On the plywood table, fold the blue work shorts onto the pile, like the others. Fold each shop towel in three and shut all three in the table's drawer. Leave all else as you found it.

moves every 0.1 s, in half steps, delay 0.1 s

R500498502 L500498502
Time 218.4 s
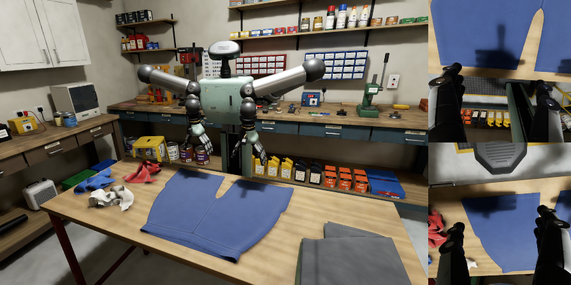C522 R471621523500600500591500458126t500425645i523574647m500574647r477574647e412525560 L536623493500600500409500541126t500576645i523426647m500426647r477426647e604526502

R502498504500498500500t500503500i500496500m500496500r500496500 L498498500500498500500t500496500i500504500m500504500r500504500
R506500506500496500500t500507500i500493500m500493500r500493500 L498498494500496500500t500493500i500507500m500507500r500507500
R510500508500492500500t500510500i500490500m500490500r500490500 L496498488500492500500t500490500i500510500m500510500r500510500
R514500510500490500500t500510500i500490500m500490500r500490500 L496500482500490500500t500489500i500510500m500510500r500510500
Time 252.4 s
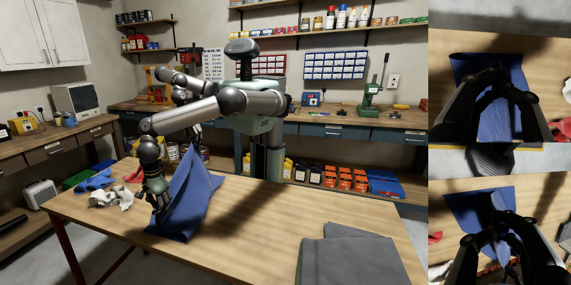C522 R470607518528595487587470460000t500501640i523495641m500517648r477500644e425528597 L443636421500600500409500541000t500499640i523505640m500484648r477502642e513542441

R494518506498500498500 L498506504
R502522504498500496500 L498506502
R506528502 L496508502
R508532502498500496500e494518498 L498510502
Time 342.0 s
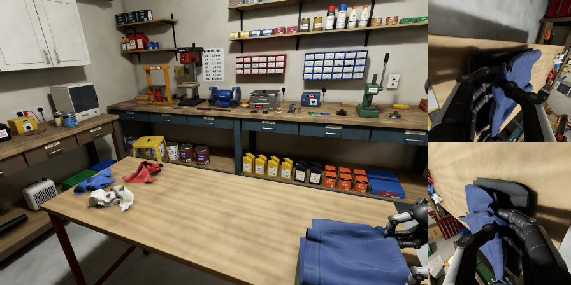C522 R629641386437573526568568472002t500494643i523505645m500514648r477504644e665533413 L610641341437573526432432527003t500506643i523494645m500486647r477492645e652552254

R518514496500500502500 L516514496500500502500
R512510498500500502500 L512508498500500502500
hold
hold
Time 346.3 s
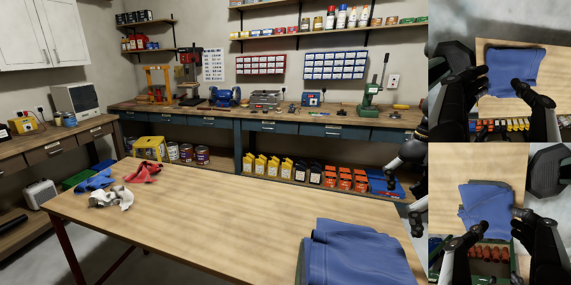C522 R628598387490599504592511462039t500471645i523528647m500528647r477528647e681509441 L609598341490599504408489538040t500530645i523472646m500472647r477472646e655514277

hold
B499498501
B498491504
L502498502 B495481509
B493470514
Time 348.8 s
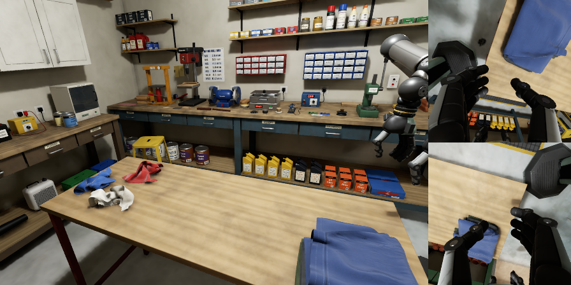C522 R654598439489599501599511490039t500471645i523528647m500528647r477528647e689509507 L649598390489599501401489510040t500530645i523472646m500472647r477472646e711514342

B517466521
B520459525
B524454529
B526450532
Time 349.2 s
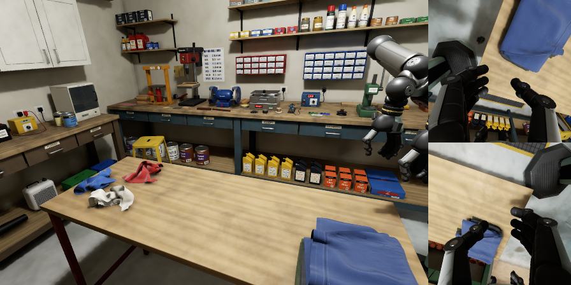C522 R647598446489599501599511495039t500471645i523528647m500528647r477528647e677509515 L644598397489599501401489504040t500530645i523472646m500472647r477472646e709514352

B528446535
B530442538
B532439539
B533437540
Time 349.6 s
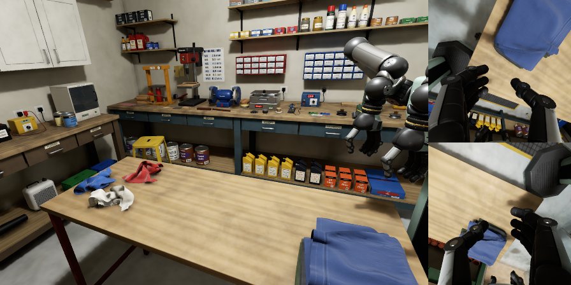C522 R634598453489599500599511506039t500471645i523528647m500528647r477528647e657509525 L636598404489599500401489494040t500530645i523472646m500472647r477472646e706514366

B532438540
B532438540
B531440538
B531442537
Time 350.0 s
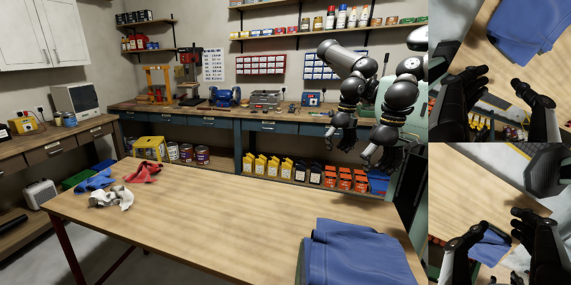C522 R617598462489599498598511518039t500471645i523528647m500528647r477528647e632509535 L626598413489599498402489482040t500530645i523472646m500472647r477472646e699514384

B528446535
B526449533
B523454529
L504498502 B520461525
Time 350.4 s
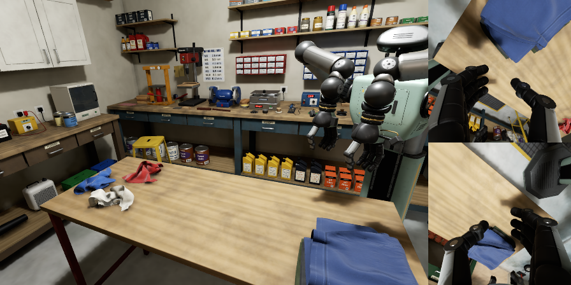C522 R602598467490599497595511528039t500471645i523528647m500528647r477528647e608509542 L616598419490599497405489471040t500530645i523472646m500472647r477472646e692514398

B516468521
R506498498 B513474517
B509482512
B505489507
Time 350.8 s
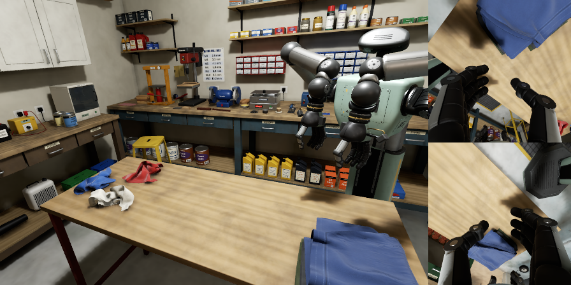C522 R592598469490599496593511534039t500471645i523528647m500528647r477528647e594508544 L609598423490599496407489465040t500530645i523472646m500472647r477472646e687514406

hold
B501497501
B502493502
B504488504
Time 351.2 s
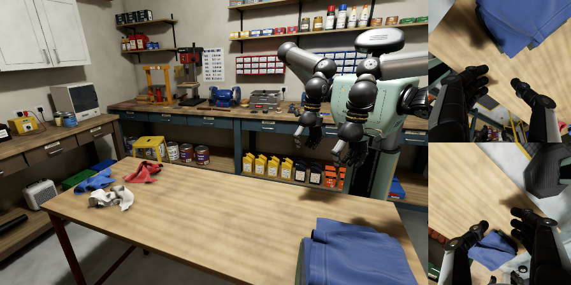C522 R591598470490599496593511536039t500471645i523528647m500528647r477528647e591508545 L608598424490599496407489464040t500530645i523472646m500472647r477472646e686514408

B505484505
B507479506
B508475507
B510471509
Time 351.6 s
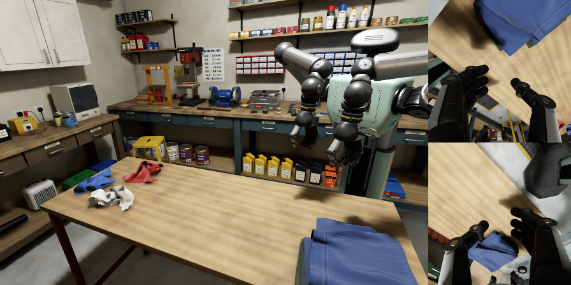C522 R586598472490599496592511537039t500471645i523528647m500528647r477528647e586509548 L604598427490599496408489463040t500530645i523472646m500472647r477472646e682514413

B511468511
B512464512
B513460513
B514456514
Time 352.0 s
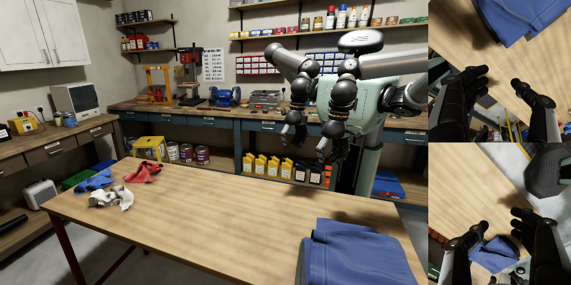C522 R577598478490599496591511540039t500471645i523528647m500528647r477528647e574509554 L597598433490599496409489460040t500530645i523472646m500472647r477472646e675514421

B515453515
B516450515
B518447517
B519444518
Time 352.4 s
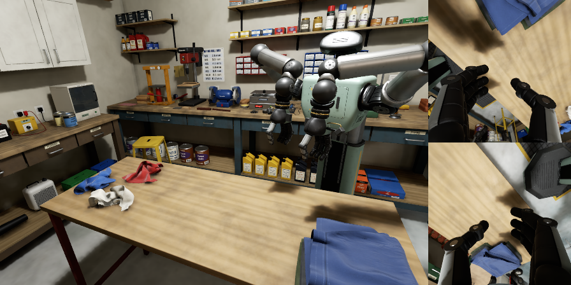C522 R564598487490599495589511544039t500471645i523528647m500528647r477528647e557509562 L585598442490599495411489456040t500530645i523472646m500472647r477472646e664514434

B520441519
B521438520
B521437520
B522434521
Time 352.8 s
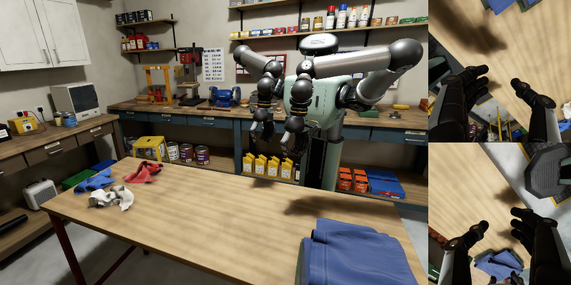C522 R546598496490599495587511549039t500471645i523528647m500528647r477528647e536509570 L570598453490599495413489451040t500530645i523472646m500472647r477472646e649514449

B522434521
B523432522
B524430522
B525429523
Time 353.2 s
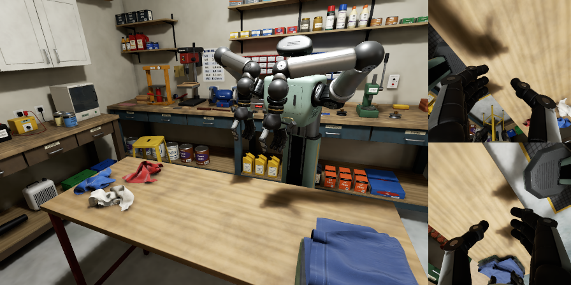C522 R525598505491599494583511554039t500471645i523528647m500528647r477528647e510509579 L552598464491599494417489446040t500530645i523472646m500472647r477472646e631514465

B524429523
B524428523
B525428523
B525428523
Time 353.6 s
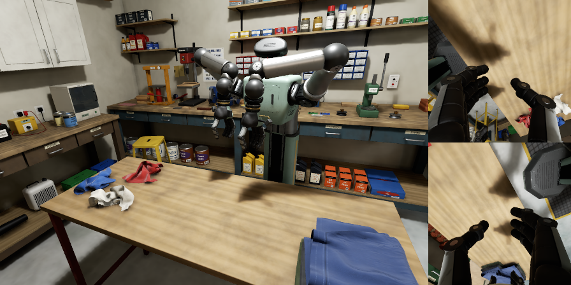C522 R502598514491599494579511560039t500471645i523528647m500528647r477528647e482509587 L532598474491599494421489440040t500530645i523472646m500472647r477472646e611514481

B524429523
B524429523
B524430522
B524430522
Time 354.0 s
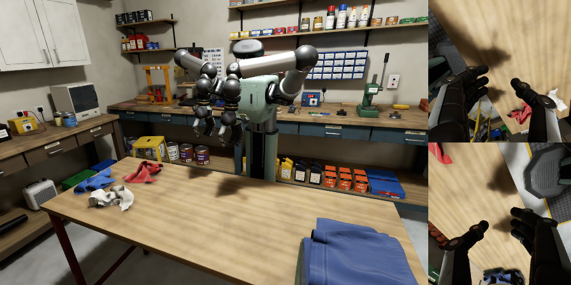C522 R479598521492599493575511565039t500471645i523528647m500528647r477528647e454509592 L511598484492599493425489435040t500530645i523472646m500472647r477472646e590514496

B523432522
B522434521
B521436521
B521438520
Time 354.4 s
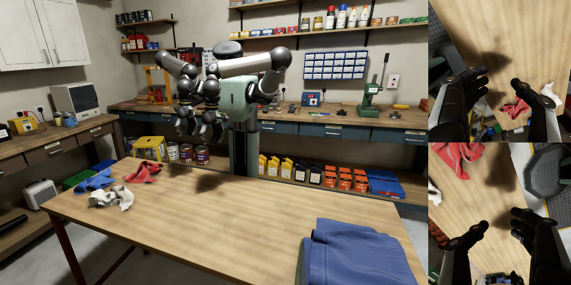C522 R456598526492599492571511570039t500471645i523528647m500528647r477528647e426509595 L490598491492599492430489430040t500530645i523472646m500472647r477472646e568514508

B520440519
B520442518
B519445518
B517448517
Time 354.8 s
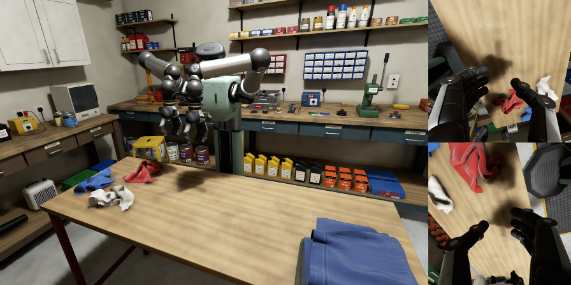C522 R435598529493599492566511574039t500471645i523528647m500528647r477528647e402509597 L472598497493599492434489426040t500530645i523472646m500472647r477472646e548514518

B516451516
B515454514
B514458513
B512462512
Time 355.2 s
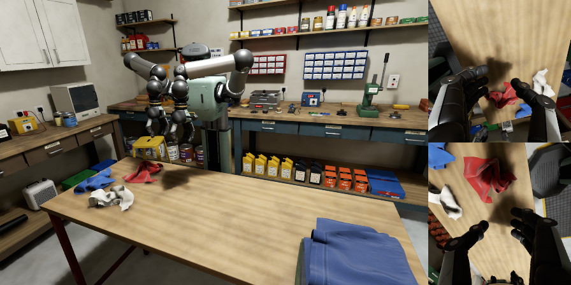C522 R418598531493599491563511577039t500471645i523528647m500528647r477528647e381509597 L456598500493599492437489423040t500530645i523472646m500472647r477472646e532514526

B511465511
B510469510
B509473509
B508478507
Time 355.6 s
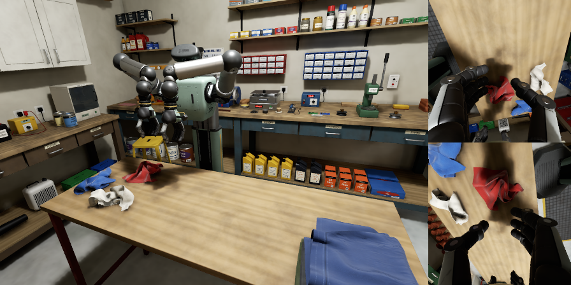C522 R406598532493599491560511579039t500471645i523528647m500528647r477528647e367509597 L445598502493599491440489421040t500530645i523472646m500472647r477472646e520514530

B506481506
B505486505
B503490503
B502494502
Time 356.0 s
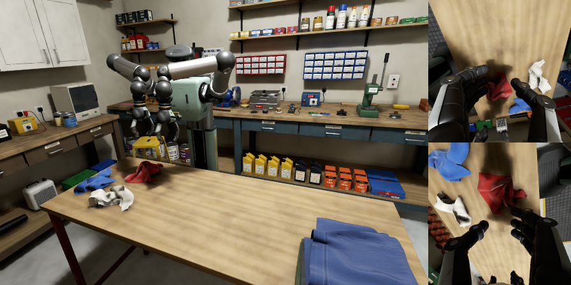C522 R399598532494599491559511580039t500471645i523528647m500528647r477528647e359509596 L439598503494599491442489419040t500530645i523472646m500472647r477472646e513514533

hold
hold
hold
hold
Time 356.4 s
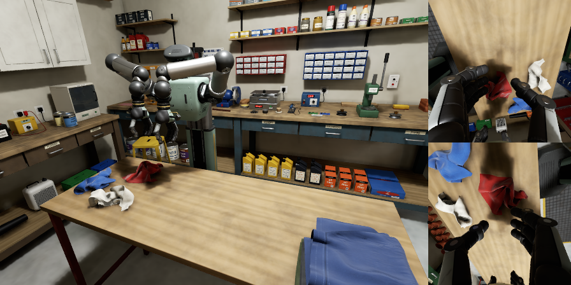C522 R398598532494599491558511581039t500471645i523528647m500528647r477528647e358509596 L438598503494599491442489419040t500530645i523472646m500472647r477472646e512514533

hold
hold
R496502502500502500500t500504500i500497500m500497500r500497500 L496502504500494500500t500497500i500502500m500503500r500503500
R494506502500506500500t500502500i500499500m500499500r500499500 L496506504500488500500t500495500i500506500m500505500r500505500
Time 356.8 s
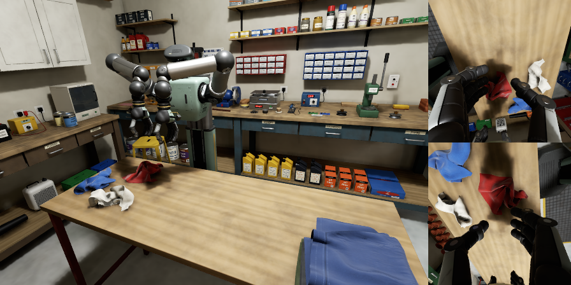C522 R399598532494599491558511581039t500471645i523528647m500528647r477528647e358509596 L439598503494599491442489419040t500530645i523472646m500472647r477472646e512514533

R488510502500508498500t500506498i500497499m500497499r500497499 L492510506502482500500t500495500i500504500m500505500e484496500
R484514502500512498500t500502500i500498500m500499500r500498500 L490512506502476500500t500495500i500504500m500505500r500505500e478490504
R480516500500514498500t500502500i500499500r500499500 L486514508502470500500t500495500i500504500m500505500r500505500e478498498
R476518500502516498500t500507498i500496499m500497499r500497499 L484518508502466500500t500496500i500504500e478508490
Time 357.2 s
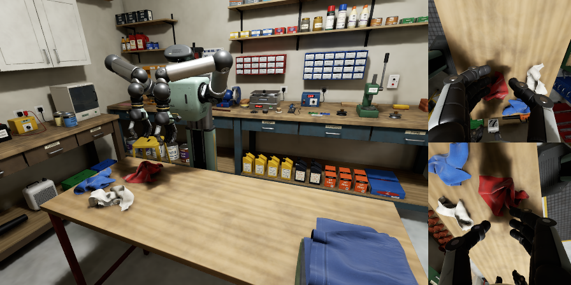C522 R397600532494599492563510577033t500475645i523526646m500525646r477526646e356510595 L437600504495600492453490412030t500525645i523476646m500477647r477477646e510513533

R476520500502516498500t500501500i500499500m500499500r500499500 L484520508502464500500t500499500i500499500m500501500r500501500
R476520500502516498500t500502500i500499500m500499500r500499500 L486520506502464500500t500494498i500502499m500503499r500502499
R478520500500516498500t500507498i500497499m500496499r500496499 L486520508502464502500t500499500i500501500m500501500r500501500
R476518500500516498500t500499500i500499500m500498500r500498500 L484518508502464502500t500498499i500501500
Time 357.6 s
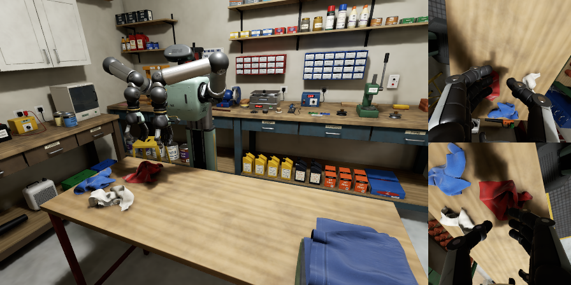C522 R392605531495600494572508569029t500477644i523524646m500524646r477524646e353513594 L434605505497600492477492403023t500521645i523478646m500481646r477480646e505515531

R476518500500516498500t500497501 L484518508502464500500t500494498i500502500m500503499r500503499
R476520500502516498500 L484518506502464500500t500488496i500505499m500506498r500506498
R476520500502516498500 L486520508502464502500t500490497
R478518498500516498500 L486520508502464502500t500505502i500500501m500497501r500498501
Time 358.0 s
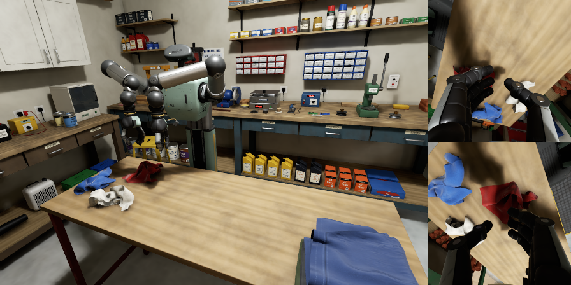C522 R386609531496600495580506560027t500477645i523523646m500522646r477522646e350517594 L431609506498600493505493400014t500515643i523481646m500484645r477483645e501518529

R478520500500518498500 L486520508504464500500
R478520500502516498500 L486518506502464500500t500509503e474512494
R478520500502516498500 L486520508502464500500e478512496
R478520500500516498500 L486520508502464502500e476508498
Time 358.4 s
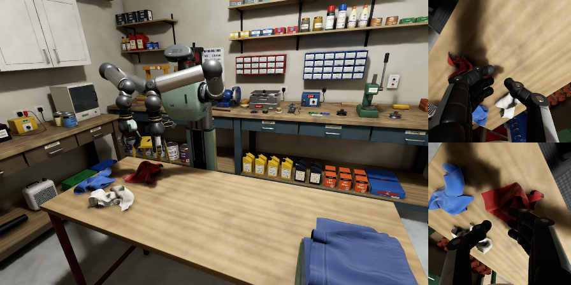C522 R381614530497600497587505550028t500476645i523523646m500522646r477522646e347521594 L428614507499600495531495405019t500518644i523482647m500482646r477482646e497522527

R478520500500516498500 L486520508502464502500e476504500
R480520500502516498500 L486520506502464500500e476506498
R482522500502518498500 L486522506504464500500
R482522498500516498500 L488522506504464502500
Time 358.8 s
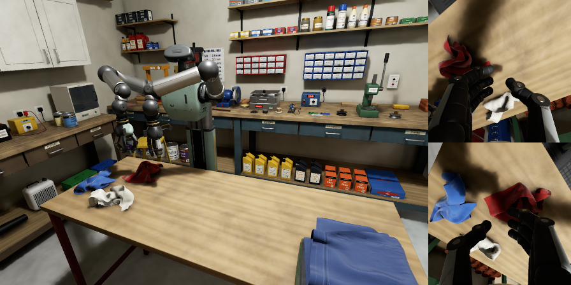C522 R377619530498600498592503539028t500476645i523523646m500522646r477522646e344524594 L424618508500600496556497417022t500520645i523481647m500481646r477482646e493523527

R484522498500516498500 L488522506502464502500
R484522498502516498500 L488522508502464500500
R486524498502516498500 L488524510502464500500
R486526500500516498500 L488524508502464500500
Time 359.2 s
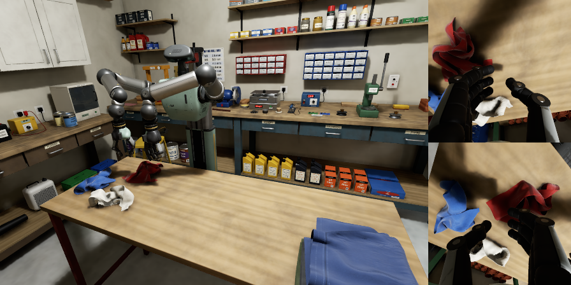C522 R373624529499600499596501527028t500476645i523523646m500522646r477522646e342528593 L422624509500600499576499435022t500520645i523481647m500481646r477482646e490528525

R488526500500516500500 L488526506502464502500
R488526498500516500500 L490526506500464502500
R490528498500514500500 L492528508500464500500
R492530498500514500500 L490530508500464500500e480522496
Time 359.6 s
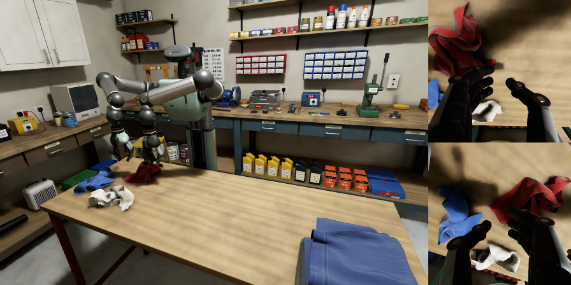C522 R370630528500600500599500515029t500476645i523523646m500522646r477522646e340533592 L419630510500600500591500458022t500520645i523481647m500481646r477482646e487533523

R492532500500514500500e502520490 L488532508500464500500
R492532498500514500500e502516492 L490532508500464500500
R492532498500514500500e502522490 L490532508500464500500
R492534500500514500500 L490532506500466502500
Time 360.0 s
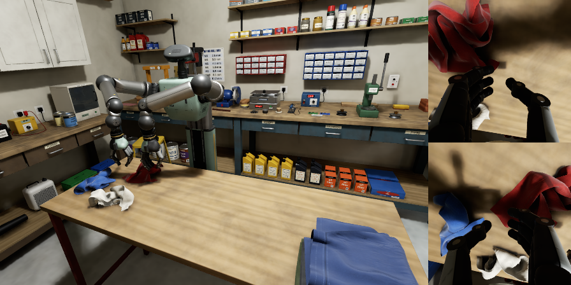C522 R368637527500600500600500505029t500476645i523523646m500522646r477522646e340537591 L417637511501600500599499484022t500520645i523481647m500481646r477482646e484538522

R494530498498514500500 L492530504500468502500
R494524498498512500500 L494526506500472500500
R496516500500508500500 L494518506500480500500
R498512502500504500500 L496510506500486500500
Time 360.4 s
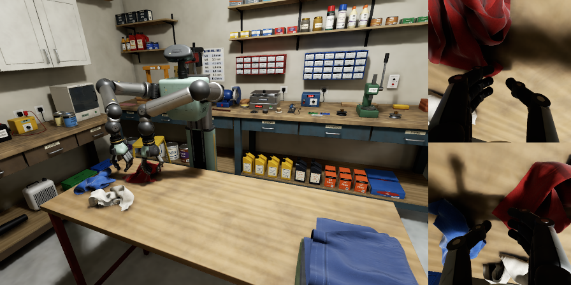C522 R366644527501600500600499495029t500476645i523523646m500522646r477522646e339542590 L415644512500600500600500508022t500520645i523481647m500481646r477482646e482544521

L500504504
R500500502500502502500
hold
R502498502500500500500
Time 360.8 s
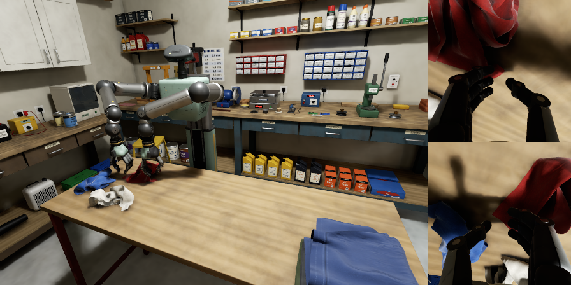C522 R366645527500600500600500492029t500476645i523523646m500522646r477522646e339543589 L414645513500600500599500515022t500520645i523481647m500481646r477482646e481546521

hold
hold
R502496502
R504496502 L502498500
hold
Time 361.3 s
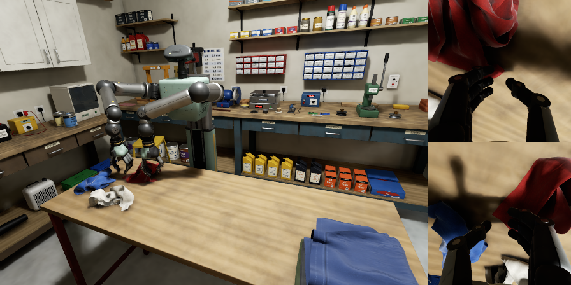C522 R366645527500600500600500492029t500476645i523523646m500522646r477522646e339543589 L414645513500600500599500514022t500520645i523481647m500481646r477482646e481546521

hold
hold
R500502502 L500502502500498500500
R502506502 L500506502
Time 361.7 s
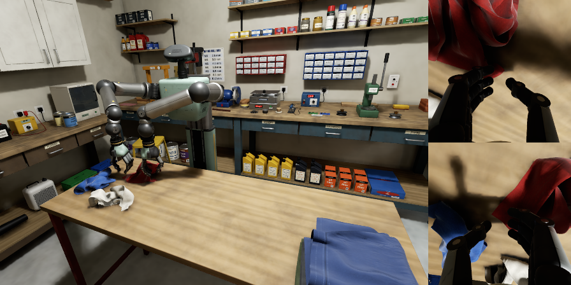C522 R366645526500600500600500492029t500476645i523523646m500522646r477522646e339543589 L414645512500600500599500515022t500520645i523481647m500481646r477482646e481546521

R502512502 L500512502
R502518500 L498516502
R502522500 L496520502
R502522502 L496522502
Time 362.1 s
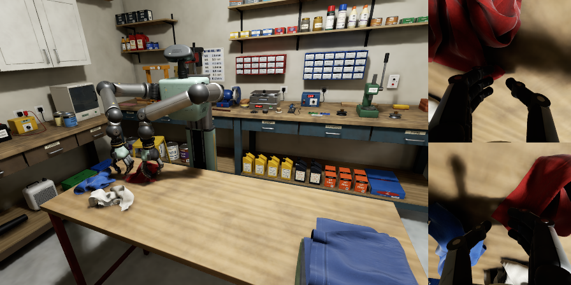C522 R366649526500600500600500492029t500476645i523523646m500522646r477522646e339545589 L414648512500600500599500515022t500520645i523481647m500481646r477482646e481547521

R502520502 L498522502
R504518502 L500518502
R504514502 L500512502
R502510502 L500510502
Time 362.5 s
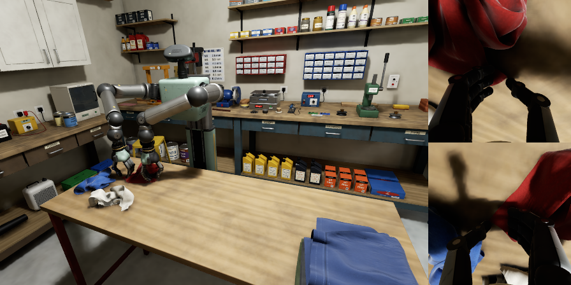C522 R367653526500600500600500492029t500476645i523523646m500522646r477522646e340548588 L413653512500600500599500515022t500520645i523481647m500481646r477482646e479550521

hold
hold
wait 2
R500500502 L500500502500500502500
R500502502 L500502502
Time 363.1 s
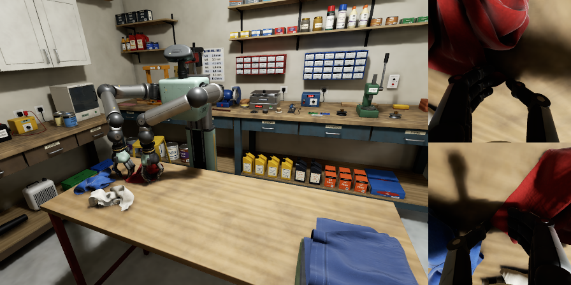C522 R367654526500600500600500492029t500476645i523523646m500522646r477522646e340549587 L413654512500600500599500515022t500520645i523481647m500481646r477482646e479551521

R500504502500500498500 L502504502500500502500
R500504502 L502504502498500504500
R502506502500500498500 L502504502
R502506502 L502504502
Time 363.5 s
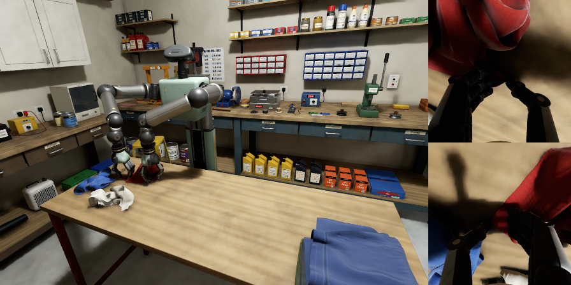C522 R367655526501600500600499492028t500476645i523523646m500522646r477522646e340549587 L413655512498600500599502515022t500520645i523481647m500481646r477482646e480552520

R502504502 L500506500
Rr500500501 L500506500
R500504502m500501500r500501500 Li500499500
R498506502t500506499i500498500m500498500r500498500 Lm500499501
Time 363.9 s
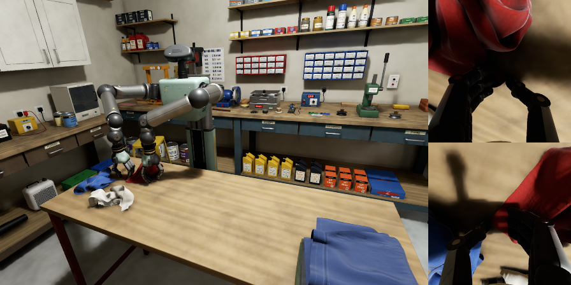C522 R367655526501600500600499492028t500476645i523523646m500522646r477522646e340549587 L413656512497600499599503515021t500520645i523482646m500482646r477482646e480553520

Rt500511497i500495499m500495499r500495499 Lt500499500i500499500
R498504502t500515495i500492498m500492498r500492498 L504506500t500495499i500502500m500501500r500502500
R496504502t500513495i500493498m500493498r500492498 Lt500489496i500505499m500504499r500505499
Rt500509497i500494499m500494499r500494499 L506504502t500486494i500507498m500506498r500507498
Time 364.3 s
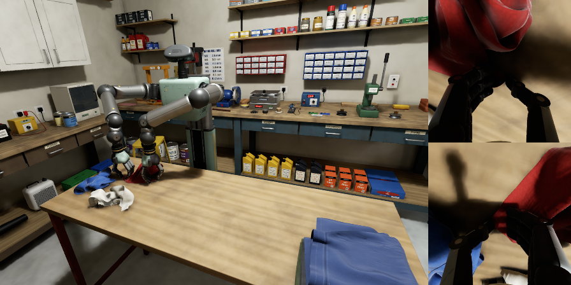C522 R366655526502600500600498492016t500484643i523519645m500518645r477519645e339550588 L413656512497600499599503515020t500519645i523482646m500482646r477482646e481553520

R496502504t500506499i500495500m500496500r500496500 L508504502t500488495i500506498m500507499r500507498
R496502504i500496500m500496500r500496500 Lt500492497i500505499
R496504504t500504500i500496500m500496500r500496500 L506504504m500504500r500503499
R496504504500500500500i500496500m500496500r500496500 L506504504t500496499i500503500m500504499r500503499
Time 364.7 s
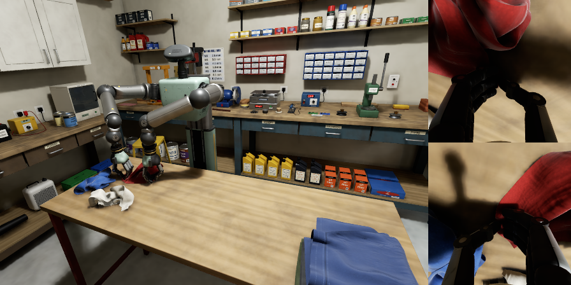C522 R365655526502600500600498492001t500493640i523513644m500512644r477512644e339550588 L413656512497600499599503515002t500507640i523489644m500487644r477489644e481553520

R494504504t500504499r500497500 L508504504
R494504502t500504499i500497500m500496500r500497500 L508504504i500502500m500505499r500502500
R494504502t500504499i500497500r500497500 L508504504t500496499i500502500
Rt500504499m500496499r500497500 L506506502i500502500r500501500
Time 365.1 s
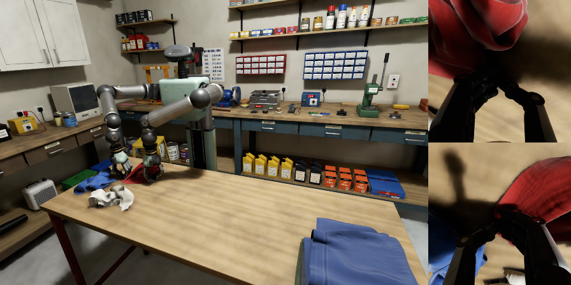C522 R364655526502600500600498492000t500496640i523509644m500510645r477509644e338550588 L414656513497600499599503515001t500506640i523492644m500487645r477492644e482553520

R498506504t500504499i500497500m500495499r500497500 Li500502500r500501500
Rt500504499 Lt500496499i500502500m500506499r500502500
Rr500497500
R498504504t500505498i500497499m500494498r500497499 Lt500495498i500502499m500507499
Li500503499r500501500
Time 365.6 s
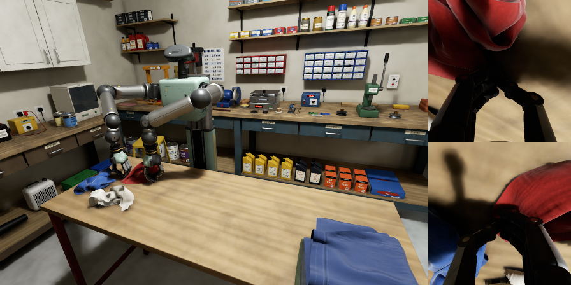C522 R364655526502600500600498492000t500497641i523506645m500510645r477506645e338550588 L415656513497600499599503515000t500505641i523493645m500487645r477493644e483553520

Rm500493498 Lt500495498r500501500
Rt500505498 L504506502
hold
Lm500508499
R500502502m500492498r500499500 L504502502r500501500
R502494502 L504496502t500494498m500508498
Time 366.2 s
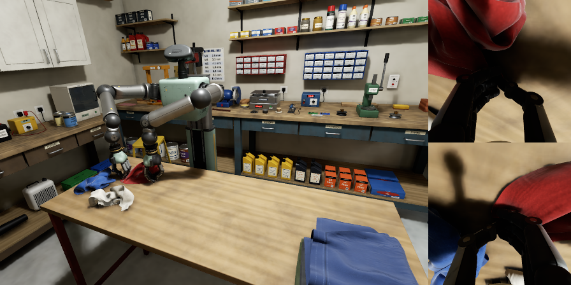C522 R364655526502600500600498492000t500498641i523504644m500510645r477504644e338550589 L415656513497600499599503515000t500505641i523495644m500487646r477495644e483553520

R502484504500500502500 L502484502502500496500
R502470504t500505498i500498500r500499500 L502472502i500502500r500501500
R502460504500496504500 L500462502500504496500t500493497m500509497
R502458502500492504500m500491497 L502458502500512496500r500501500
